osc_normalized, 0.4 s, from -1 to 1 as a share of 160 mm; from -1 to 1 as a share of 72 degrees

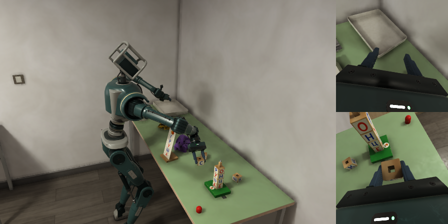R 405 -449 117, -8 -72 -69, -99 12 0, 44. L 524 435 226, 62 53 -57, 66 -76 1, 70. Base. Camera -297 -1579 1013, 35 85 -39, 93 -38 2

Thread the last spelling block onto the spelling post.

[0.208, -0.342, 0.489, 0.000, -0.003, 0.068, 0.30, 0.000, 0.000, 0.000, 0.000, 0.000, 0.000, -0.27, 0.000, 0.000, 0.000]
